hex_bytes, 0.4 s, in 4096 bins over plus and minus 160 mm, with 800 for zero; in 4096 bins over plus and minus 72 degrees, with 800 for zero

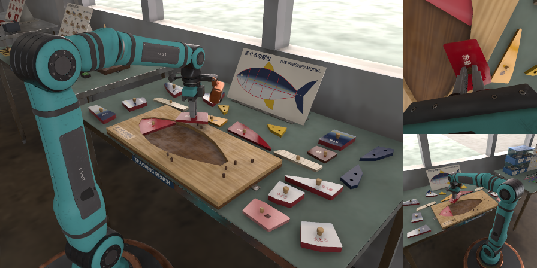R -48 583 1187, 0 100 0, 25 0 97, 11. Base. Camera 663, -1 49 87, 100 3 0

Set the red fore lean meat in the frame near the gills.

94C6A4890809804A7BFFF800800800
